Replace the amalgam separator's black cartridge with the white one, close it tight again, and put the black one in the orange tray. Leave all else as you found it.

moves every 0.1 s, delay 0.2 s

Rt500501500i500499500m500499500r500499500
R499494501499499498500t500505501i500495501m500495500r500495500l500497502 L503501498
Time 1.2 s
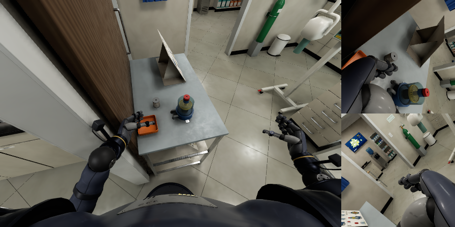C556 R612616317441515579580497560096t515488623i521606624m504606625r487607622l472604602e583614194 L475613322581517556557457431096t515512623i521394624m504394625r487393622l472396602e422625209

R497484503496498495500t500504501i500494501 L507503496
R491476508494497493500t500505501i500495501m500495500r500495500l500497502 L510504493
R481472513493496491500t500504501i500498500m500500501r500496500l500497502e540474498 L512505491
R473472518492495489500t500508501i500497500m500499500e520499515 L512505490500501500500
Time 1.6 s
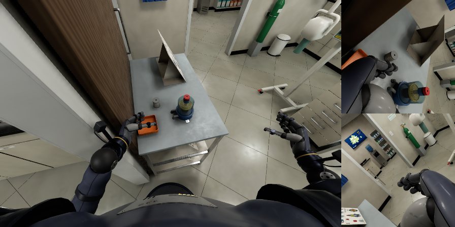C556 R611612318440521578579496562094t515492624i521600625m504602625r488602622l472602604e588611192 L477613321581517556557457431096t515512623i521394624m504394625r487393622l472396602e424625208

R468473524490495487500t500501500i500501500r500499500e509518532 L511507489
R465475528489495486500t500504501i500498501m500498500e513521544 L510508486500502500500
R463478529489495486500t500497500i500501500m500498500 L511509484500502500500
R462481529489495486500 L512509481500503500500
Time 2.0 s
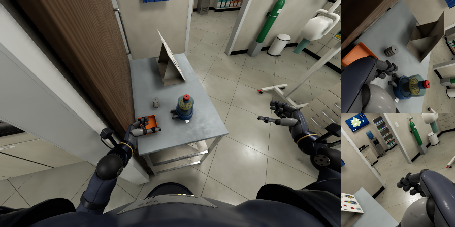C556 R599601326440541569573491568087t515497625i521599625m504600625r488599622l472599605e599608198 L482616316581517555557457430096t515512623i521394624m504394625r487393622l472396602e428625203

R462482529489494486500t500498499 L511509479500503500500
R461484529489494486500 L509510478500504500500
R461486528490494486500 L507510478500504500500
R462488527490495486500 L506509478500505500500
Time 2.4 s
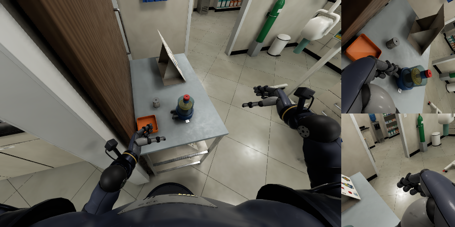C556 R584595337445560558566489575088t515496625i521599626m504599625r488599622l472599605e610612223 L486619309583517552554457428096t515512623i521394624m504394625r487393622l472396602e429621194

R464490526490495487500e516470576 L506508478500505500500
R465491526491495488500e503474572 L507508479500505499500
R465492526490495488500 L507508479500505499500
R461491528490494487500 L508508479500506500500
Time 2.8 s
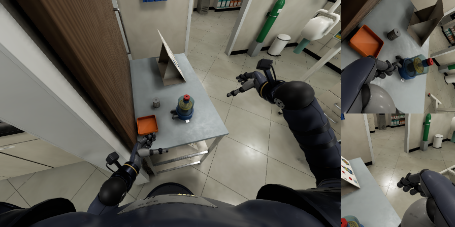C556 R567590349456580542557488581088t515496624i521599625m504599625r488599622l472599605e621601255 L490623298587518546549457424096t515512623i521394624m504394625r487393622l472396602e426615186

R458492530490494487500 L508508480500506500500
R456493531490494486500 L508507481500506500500
R456494530489494486500 L508507483500505500500e487492498
R456496530489494486500 L508505485500505500500e489494499
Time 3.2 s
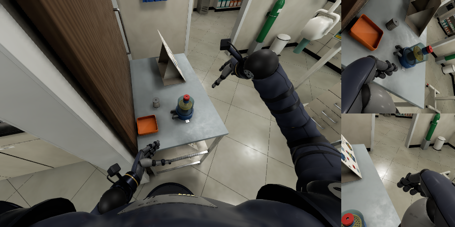C556 R551587360470592526548491587088t515496624i521599625m504599625r488599622l472599605e609595286 L494627289591517539542457420096t515512623i521394624m504394625r487393622l472396602e421610181

R457500530490494486500 L506504489e494496499
R458504529490494487500 Le497499500
R466508524492495489500 L501500499500501500500
R478511516494496492500
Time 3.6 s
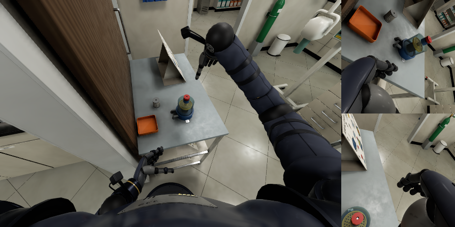C556 R536587371487599510540496592088t515496624i521599625m504599625r488599622l472599605e589585307 L497629284592517534538457418096t515512623i521394624m504394625r487393622l472396602e418607180

R489510508497498495500
R497505503499499498500
hold
hold
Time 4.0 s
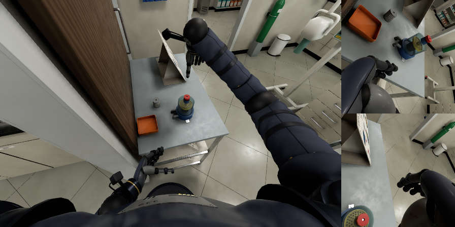C556 R526591378501600499535500594088t515496624i521599625m504599625r488599622l472599605e576580314 L497629283593517533537457418096t515512623i521394624m504394625r487393622l472396602e417607181

hold
R499502500 L499502500
R500506500e501506499 L499506500e503505498
R500512499e501513500 L500512500e503512498
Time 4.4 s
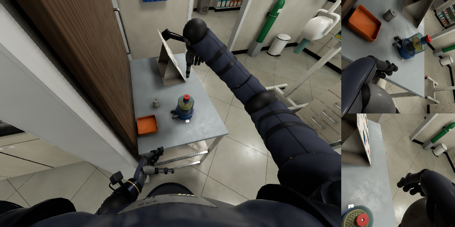C556 R526591379500600500534500594088t515496624i521599625m504599625r488599622l472599605e576580314 L497629283593517533537457418096t515512623i521394624m504394625r487393622l472396602e416607181

R501518499e500519500 L501518500e501519499
R500523500e500522499 L500523500e500521500
R500527501e501524499 L500526500e500522500
R500526501e501524499 L500526500e500522500
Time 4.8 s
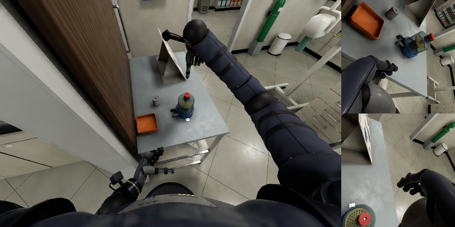C556 R526591378500600500534500594088t515496624i521599625m504599625r488599622l472599605e576579314 L497629283593517533537457418096t515512623i521394624m504394625r487393622l472396602e417606181

R500523500e500522500 L500523500e500522500
R500520499e500521500 L500520500e500521500
R500520499e500521500 L500520500e500521500
R500521500e500521500 L500521500e500521500
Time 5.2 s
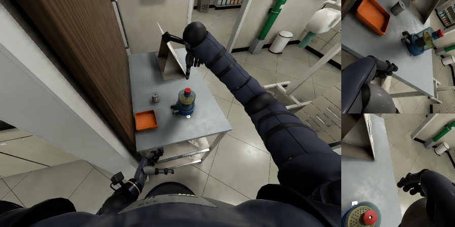C556 R526593379500600500534500594088t515496624i521599625m504599625r488599622l472599605e576580314 L497631283593517533537457418096t515512623i521394624m504394625r487393622l472396602e417606181

R500521500e500521500 L500521500e500521500
R500520500e500521500 L500520500e500521500
R500521500e500521500 L500521500e500521500
R500520500e500520500 L500520500e500521500
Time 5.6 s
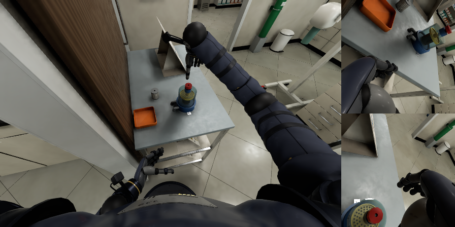C556 R526593378500600500534500594088t515496624i521599625m504599625r488599622l472599605e576580314 L497631283593517533537457418096t515512623i521394624m504394625r487393622l472396602e417606181

R500520500e500520500 L500520500e500520500
R500519500e500520500 L500519500e500520500
R500518500e500520500 L500518500e500520500
R500514500e500517501 L500514500e500520499
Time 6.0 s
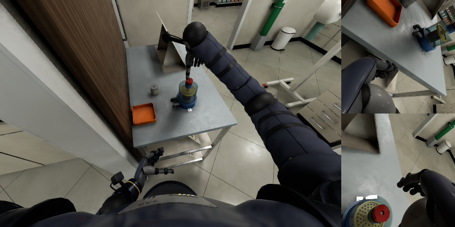C556 R526593378500600500534500594088t515496624i521599625m504599625r488599622l472599605e576580314 L497631283593517533537457418096t515512623i521394624m504394625r487393622l472396602e417606181

R500509500e500511502 L500509499e500514499
Le500506500
hold
hold
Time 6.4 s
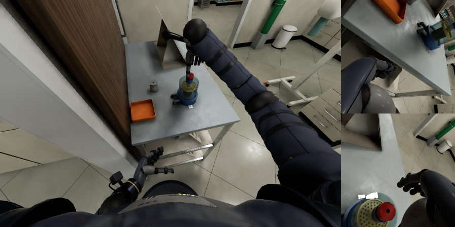C556 R526591378500600500534500594088t515496624i521599625m504599625r488599622l472599605e576579314 L497629283593517533537457418096t515512623i521394624m504394625r487393622l472396602e417606180

hold
R500506500t500503500i500498500m500498500r500498500
R500511500t500511500i500489500m500490500r500489500l501493503
R500517500t500512500i500488500m500488500r500488500l501492503
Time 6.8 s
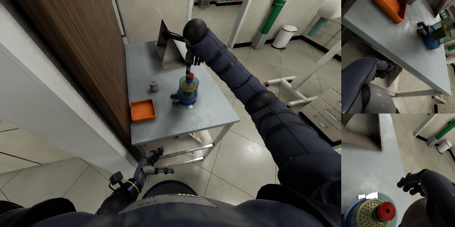C556 R526591379500600500534500594088t515496624i521599625m504599625r488599622l472599605e576579314 L497629283593517533537457418096t515512623i521394624m504394625r487393622l472396602e417607180

R500519500t500512500i500489500m500488500r500488500l501492503
R500516500t500512500i500489500m500488500r500488500l500490502
R500511500t500511500i500489500m500488500r500488500l500485501
R500506500t500510500i500488500m500488500r500488500l500487500
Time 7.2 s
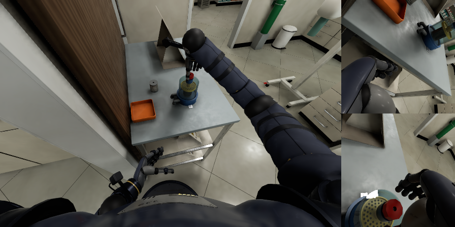C556 R525598379500600500534500594061t515509624i521585626m504585626r488585622l473590608e577583313 L497629283593517533537457418096t515512623i521394624m504394625r487393622l472396602e417607180

Rt500509500i500488500m500488500r500488500l500490500
Rt500509500i500488500m500489500r500490500l500489500
Rt500509500i500494500m500494500r500495500l500495500
Rt500503499i500497499m500498499r500495500l500493500
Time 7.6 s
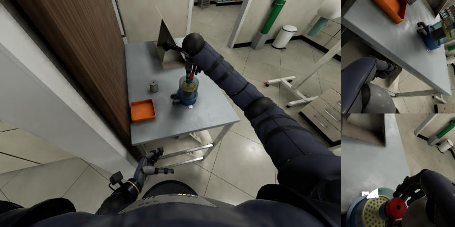C556 R525600379500600500534500594037t515520625i521572626m504572626r488572622l473575609e577584312 L497629283593517533537457418096t515512623i521394624m504394625r487393622l472396602e417607180

R500500499500496500500t501514496i500492497m500496497
R500501499500477500500t502524493i499487496m500493497
R500500499500457500500t502526492i499485496m500492497
R500499499500447500500
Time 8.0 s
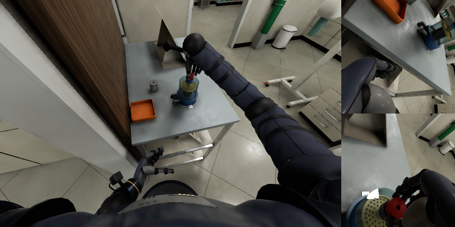C556 R526600379500600500532500595031t515523624i521569626m504569626r488564622l472567609e578585312 L497629283593517533537457418096t515512623i521394624m504394625r487393622l472396602e417607180

R501499499500448501500t502527491i500482495m501490497r500498500l500498500
R501499500501467501500
R500499500501488501500
Rt501526492
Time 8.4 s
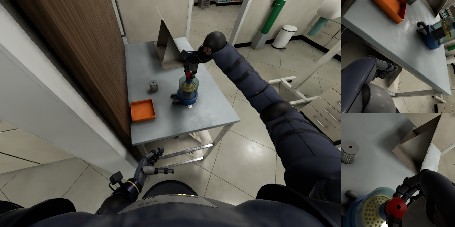C556 R525600378500600500459500591029t516525624i521569626m504568625r488562622l472564609e589584308 L497629283593517533537457418096t515512623i521394624m504394625r487393622l472396602e417607180

Rt500525492i499483495
R500500501t500518495i499488497m500493498
R500500504t500506498i500496499m500498499
R501499509t500499500i500501500m500501500r500501500l500501500
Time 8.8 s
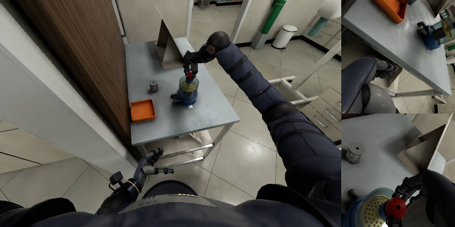C556 R526600378500600500455500589029t516524624i522568626m504568625r488561622l472563609e591584307 L497629283593517533537457418096t515512623i521394624m504394625r487393622l472396602e417607180

R503499516500501500500t500499500i500503500m500503500r500503500l500503500
R504500523500503500500t499500499i500505500m500505500r500504500l500504500
R501501527500504500500t498503499i500506500m500505500r500505500l500505500
R496501528500505500500t499502499i500511500m500511500r500513500l500513500
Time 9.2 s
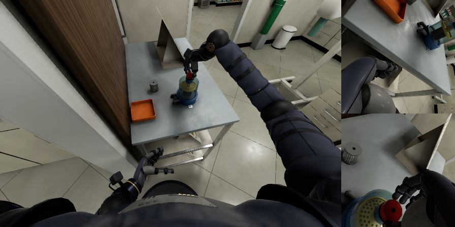C555 R526600382500600500456500590041t517513625i522570626m504570625r488563622l472565609e589583309 L497629283593517533537457418096t515512623i521394624m504394625r487393622l472396602e417607181

R487500522500505500500t502500500i499512500m500513500r500519500l500516500
R480499513501504500500m500510500l501513500
R478499501501504500500r500509500
R480499490500505500500t507499501l500505499e493500502
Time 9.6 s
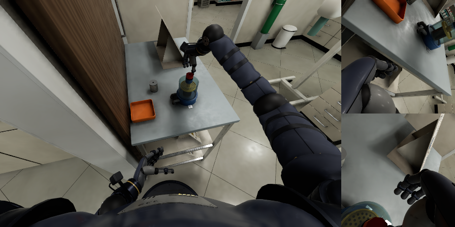C556 R524600392500600499462501592057t511510624i521582626m504582625r488579622l472580610e583580312 L497629283593517533537457418096t515512623i521394624m504394625r487393622l472396602e417607180

R487500481500505500500t508496500
R498501477500505500500t507491500
R512502480500505500500t503490500
R521501487500505500500t499490500
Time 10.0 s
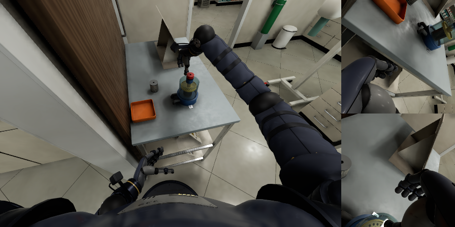C556 R518599388500600500467500594053t518516624i521584625m504584625r487584622l472587609e580580313 L497629283593517533537457418096t515512623i521394624m504394625r487393622l472396602e418607180

R524501498500505500500t497494500
R523501509499504499500t494496500
R516501518499504499500t493501500
R507500523500505500500t492506500
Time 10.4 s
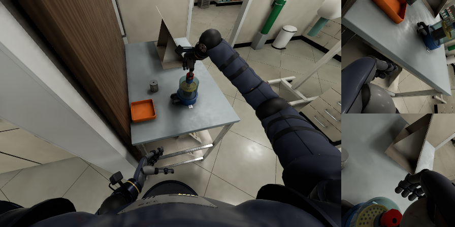C555 R525600384500600500474499597067t523502624i521584625m504584625r487584622l472587609e586583310 L497629283593517533537457418096t515512623i521394624m504394625r487393622l472396602e417607181

R495500522501505500500t492512500
R484501517500504500500t498513500
R478500505500504500500t503511501
R477499493501505500500t507509501
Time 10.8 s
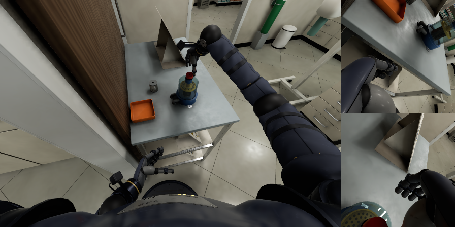C556 R526600392500600500480500598066t508503623i521584625m504584625r487585622l472587609e582580312 L496629283593517533538457418096t515512623i521394624m504394625r487393622l472396602e416607180

R484500482500505500500t509502501
R496502477500505500500t509495501
R509502479500505500500t506491501
R519502485500505500500t501488501
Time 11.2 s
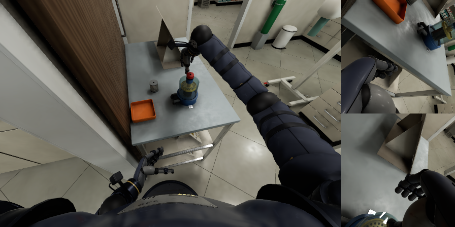C556 R520599389500600500486500599048t515521624i521584625m504584625r487585622l472587609e578580313 L497629283593517533537457418096t515512623i521394624m504394625r487393622l472396602e417607180

R524501495499504500500t497489500
R526501505499504499500t493490500
R522502515500505499500t491496500
R514501522500505499500t490504500e498490505
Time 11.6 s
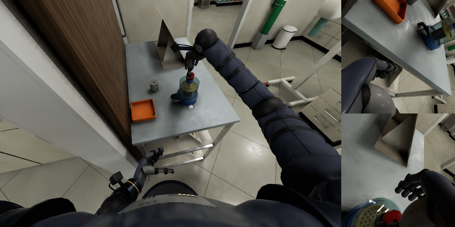C555 R526599384499600500492500600064t527505624i521584625m504584625r487585622l472587609e584583311 L497629283593517533537457418096t515512623i521394624m504394625r487393622l472396602e418607181

R499501524500504500500t490512500
R486501521500504500500t494516500
R478501509501504500500t500513500
R476499496501505500500t506510500
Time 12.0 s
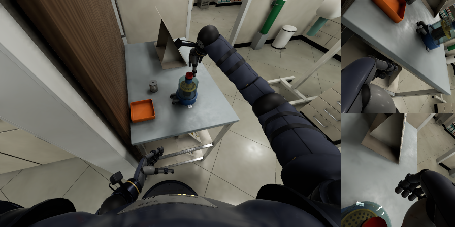C555 R529600392500600499498501600067t508502623i521584625m504584625r487585622l472587609e582580313 L496629283593517533538457418096t515512623i521394624m504394625r487393622l472396602e416607181

R482500484500505500500t508503501
R492501477500505500500t508496501
R506502477500505500500t506490502
R517502482500505500500t502486501
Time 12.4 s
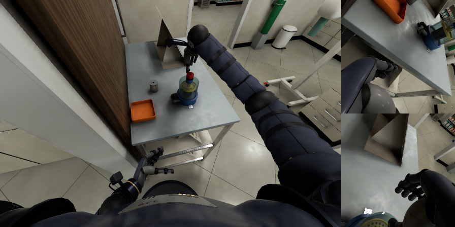C556 R522599390500600500504500600046t513523623i521584625m504585625r487585622l472587609e577580314 L497629283593517533537457418096t515512623i521394624m504394625r487393622l472396602e417607180

R525502492500505499500t497485501
R528502501499505499500t492488500
R524501512499504500500t491494500
R516501521500504500500t490504500
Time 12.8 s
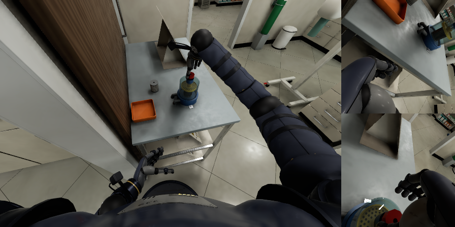C555 R527599384500600500511500599065t526504624i521584625m504585625r487585622l472587609e581583312 L497629283593517533537457418096t515512623i521394624m504394625r487393622l472396602e418607181

R503501524501505499500t490510500
R488501521500505500500t496513500
R479500511500504500500t501511500
R476499499501504500500t507509501 L498500500
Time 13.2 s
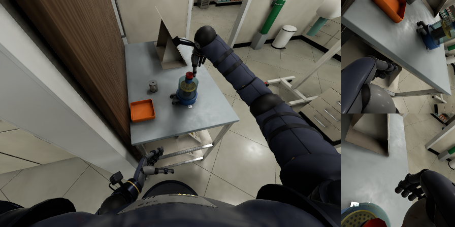C556 R531599391500600500517500598067t508502623i521584625m504585625r487585622l472587609e580581313 L496629283593517533538457418096t515512623i521394624m504394625r487393622l472396602e416607181

R480500486501505500500t509502501
R488501478500505500500t509495501
R501503476500505499500t507487502e509506495
R515503479500505499500t502484501
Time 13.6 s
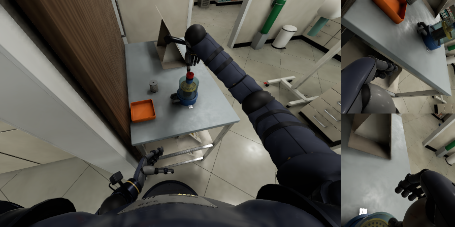C556 R525599391500600500522500598047t510522623i521584625m504585625r487585622l472587609e574580314 L497629283593517533537457418096t515512623i521394624m504394625r487393622l472396602e417607180

R524501489500505500500t497486501
R527502499499505500500t493490500
R524502510499504500500t492497500 L502500501
R517501518500504499500t491505500
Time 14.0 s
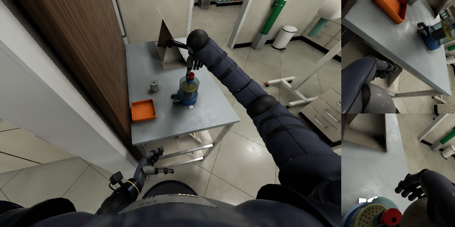C555 R529599384500600501530500596067t524502624i521584625m504585625r487585622l472587609e579583313 L497629283593517533537457418096t515512623i521394624m504394625r487393622l472396602e417607181

R505500523500505499500t492512500
R491501522500505500500t499513500
R481501512500504500500t504511500
R476500500501504500500t506505501 L498500499
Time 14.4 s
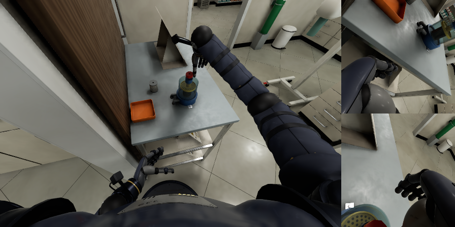C556 R533599391500600499535501594065t508504623i521584625m504585625r487585622l472587609e578581313 L496629284593517533538457418096t515512623i521394624m504394625r487393622l472396602e417607181

R479500487501505500500t506499501
R488501479500505500500t505494501
R502501477500505499500t501492500
R511500479500504499500t498492500
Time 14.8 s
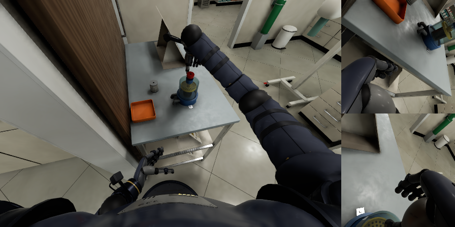C556 R526599389500600500541500591052t517517624i521584625m504585625r487585622l472587609e572580315 L497629283593517533537457418096t515512623i521394624m504394625r487393622l472396602e418607180

R506501480500503500500t495495500
R496501482t494499500
R493500488t497501500
Rt499502500
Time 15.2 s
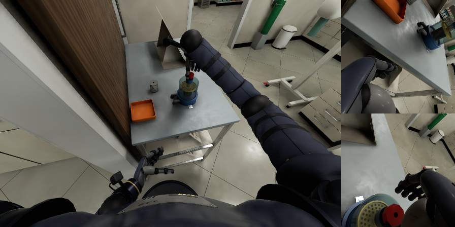C556 R527599382500600500545500589062t517507624i521584625m504585625r487585622l472587609e574583313 L497629283593517533537457418096t515512623i521394624m504394625r487393622l472396602e417607181

hold
hold
R501500500500499500500t500504500i500496500m500496500r500496500l500494500
R501500500500498500500t500512500i500488500m500488500r500488500l500486500
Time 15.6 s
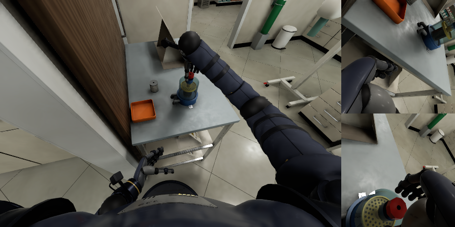C556 R525599379500600500546500589061t515509624i521584625m504585625r487585622l472587609e574584313 L497629283593517533537457418096t515512623i521394624m504394625r487393622l472396602e417607180

R501500499500498500500t500512500i500488500m500488500l500487500
R500500500500498500500t500511500i500488500m500488500r500488500l500487500e505497501
R500500500500497500500t500510500i500494500m500490500r500494499l500494500e504497501
R501500500500492500500t500509500i500494500m500495500r500494500l500495500
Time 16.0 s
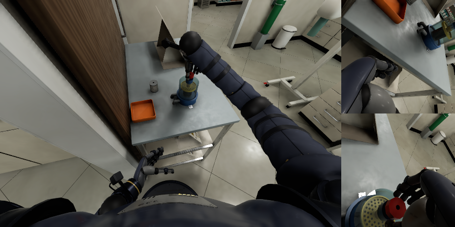C556 R526599378500600500543500590039t515519624i521573626m504573625r487574622l472574609e574584313 L497629283593517533537457418096t515512623i521394624m504394625r487393622l472396602e417607180

R500500499499476500500t500499500i500498500m500499500r500494500l500496500
R500500499499460500500t501509497i500493498m501497498
R501501499500452500500t502519494i499487496m501494497
R501500498501454501500t502527491i499485495m500492497
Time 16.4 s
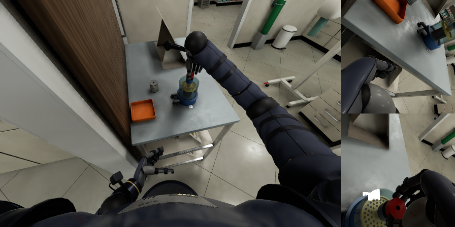C556 R526599379501600499520501598032t515522625i521570626m504569626r487565622l472567609e579584312 L497629283593517533537457418096t515512623i521394624m504394625r487393622l472396602e417607180

R500498499501471501500i499485496
R500496500500489501500t501526492i499483495m500491497r500498500l500499500
Rt501525492m501490497
R500499500500500500500t500517496i500486497m501492498
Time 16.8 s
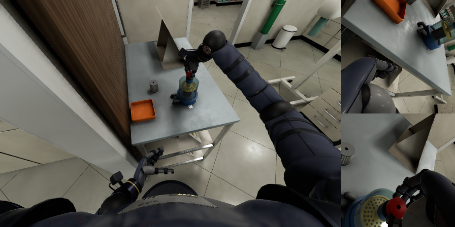C556 R525599378500600500468500595028t516525624i521569625m503569625r488564622l472565609e589584308 L497629283593517533537457418096t515512623i521394624m504394625r487393622l472396602e417607180

Ri500487497m501493498
hold
R500499499t500516496i499489497
R500493499t500515496i499490497m500494498
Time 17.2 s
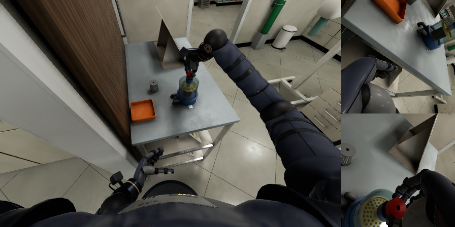C556 R526598378500600500468500595029t515524624i521568626m504568625r488562622l472564609e589584308 L497629283593517533537457418096t515512623i521394624m504394625r487393622l472396602e417607180

R502487500t500514497i499491498
R509483502500502500500
R518485505500504500500t500512497i500492498m501495498
R531497510500506500500m501495499e515494495
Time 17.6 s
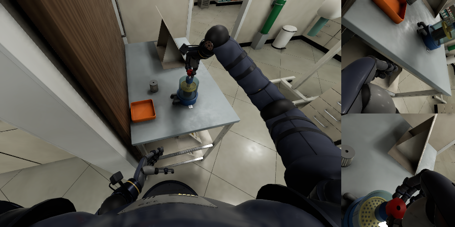C556 R526596378500600500468500595029t515524624i521568626m504568625r488562622l472564609e589582308 L497629283593517533537457418096t515512623i521394624m504394625r487393622l472396602e417607180

R540510514500508499500e520499490
R544522514500509499500
R543529513500509500500
R540535512501509500500t501512497i499493498
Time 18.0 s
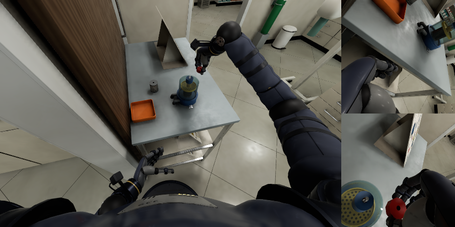C556 R540595383501600500477500597030t514523624i522568626m504568626r488562622l472564609e595580307 L497629283593517533537457418096t515512623i521394624m504394625r487393622l472396602e417607180

R536538511501509499500
R531542510500509499500
R526545509500509499500
R520548506501509499500
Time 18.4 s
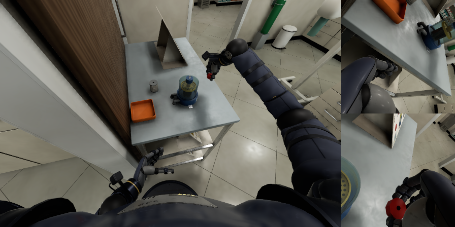C556 R555608387501600500489500599030t515523624i521568625m504568626r488562622l472564609e601585300 L497629283593517533537457418096t515512623i521394624m504394625r487393622l472396602e417607180

R514548504501508499500t501515497i500491498m500495498
R507541502501506500500t502517497i499490498m500494498
R502531501
R500520500500501500500t501516496
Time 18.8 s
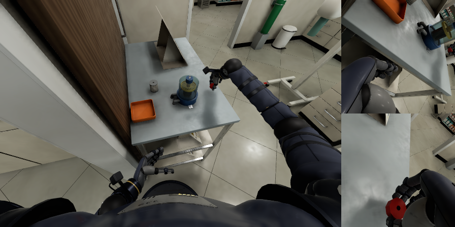C556 R564628390502600500502500600029t515523624i521568625m504568626r488562622l472564609e601592296 L497629283593517533537457418096t515512623i521394624m504394625r487393622l472396602e417607180

R499512499
R499505500e501499500
hold
hold
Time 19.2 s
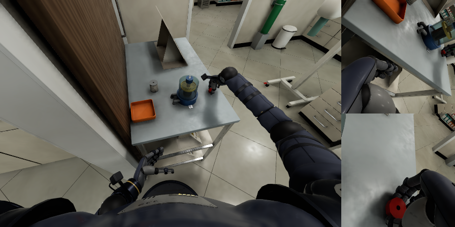C556 R565638391502600500505500600029t515524624i521568626m504568626r488562622l472564609e600595294 L497629283593517533537457418096t515512623i521394624m504394625r487393622l472396602e417607180

hold
Rt500508499i500495499m500497499
R500499500500499500500t500501500i500501500m500500501
R500494500t500499500i500502500m500502500r500502500l500502500
R500486500t500498500i500503500m500503500r500503500l500503500
R499473500501502502500t500496500i500503500m500504499r500505500l500505500
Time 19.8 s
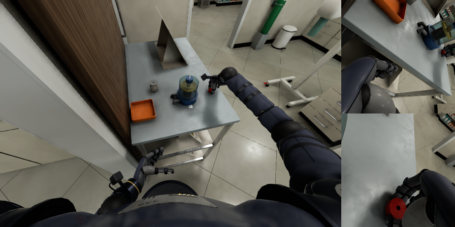C556 R565638391502600500504500600031t515523624i521569626m504569626r488562622l472564609e600594295 L497629283593517533537457418096t515512623i521394624m504394625r487393622l472396602e417607181

R497462498501504504500t500493500i500508500m500508500r500510500l500512500
R492455496501506506500t500485500i500515500m500515500r500516500l500520500
R486453495501507507500t500479500i500521499m500517500r500522501l500521499
R478455493501508507500t500480500i500519499m500519500r500524499l501518497
